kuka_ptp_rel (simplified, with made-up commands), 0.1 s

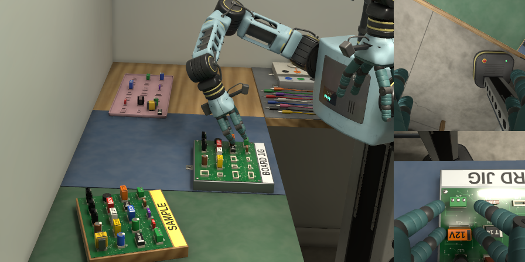R joints 118 35 -122 99 -39 80 163, 386 -105 67, -45 22 -87, 44 90 0, 32, tips 19 -24 131, 19 24 131, -19 24 131, -19 -24 131. L joints 169 47 -146 73 -51 115 -80, 403 403 355, 0 0 -100, 0 -100 0, 112, tips 19 66 131, 19 -66 131, -19 -66 131, -19 66 131. Torso joints 631. Base. Camera 1200 1217 755, -42 -81 -40, -90 44 5

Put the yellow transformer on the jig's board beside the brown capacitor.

R: PTP_REL {A1 0.70, A2 0.21, A3 0.33, A4 0.03, A5 0.44, A6 0.76, A7 0.25}
R: GRIP(31.7)
